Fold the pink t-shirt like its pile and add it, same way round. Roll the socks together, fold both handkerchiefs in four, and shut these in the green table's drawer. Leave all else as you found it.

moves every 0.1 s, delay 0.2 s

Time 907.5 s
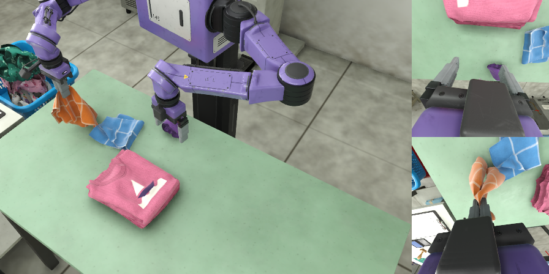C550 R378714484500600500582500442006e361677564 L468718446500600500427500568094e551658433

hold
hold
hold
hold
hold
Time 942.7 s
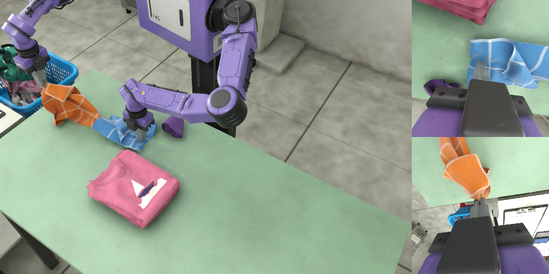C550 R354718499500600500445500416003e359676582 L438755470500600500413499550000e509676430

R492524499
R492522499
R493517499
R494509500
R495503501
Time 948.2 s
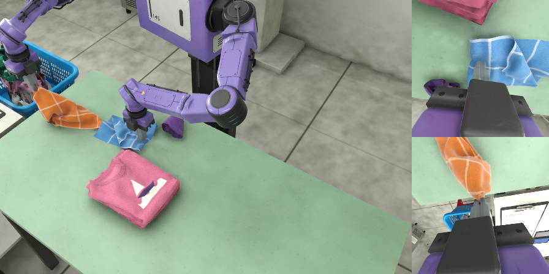C550 R347717498500600500445499416003e358673580 L438755470500600500413500550000e509676430

R515470487e498486485
R517472486501499499500
R519472485501498499500
R522473484500496500500
R523473483500496500500
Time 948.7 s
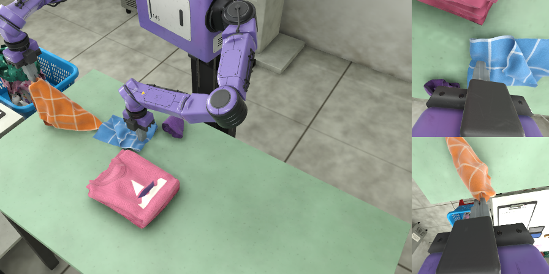C550 R354703493500600500446500416003e357667573 L438755470500600500413500550000e509676430

R524475484500495500500
R521479485500496500500e502488482
R518483487500496500500e503493483
R511490492e502496490
hold
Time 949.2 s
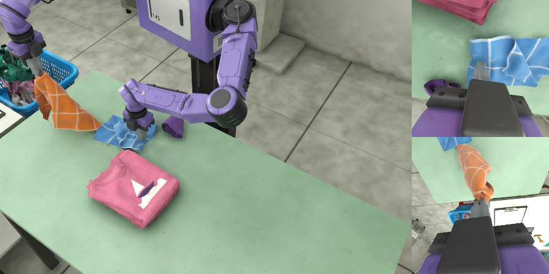C550 R364692486500600500451500413003e358661565 L438755470500600500413499550000e509676430

hold
hold
hold
R500500499
hold
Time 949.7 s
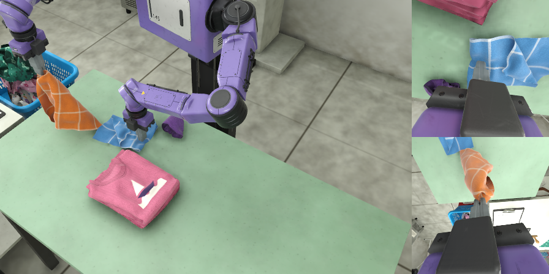C550 R366690484500600500452500412003e358660564 L438755470500600500413500550000e509676430

hold
hold
hold
hold
hold
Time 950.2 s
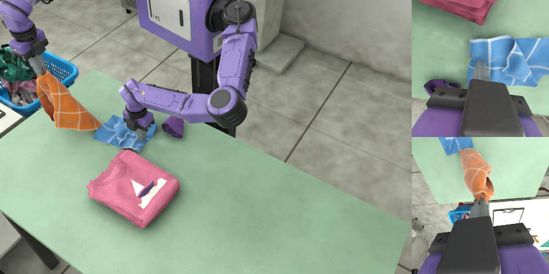C550 R366690484500600500452500412003e358660564 L438755470500600500413500550000e509676430

hold
hold
hold
hold
hold
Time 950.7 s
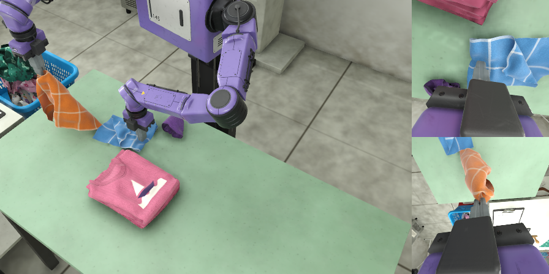C550 R366690484500600500452500412003e358660564 L438755470500600500413500550000e509676430

hold
hold
hold
hold
hold
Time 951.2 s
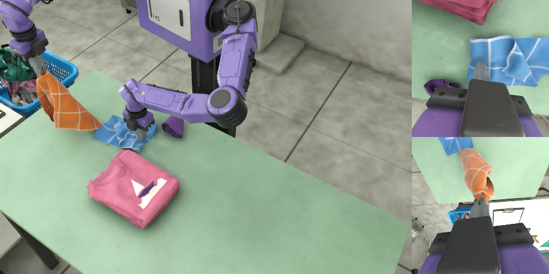C550 R366690484500600500452500412003e358660564 L438755470500600500413500550000e509676430

hold
hold
hold
hold
hold
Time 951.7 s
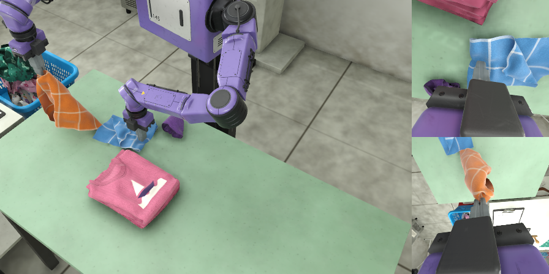C550 R366690484500600500452500412003e358660564 L438755470500600500413500550000e509676430

hold
hold
hold
hold
hold
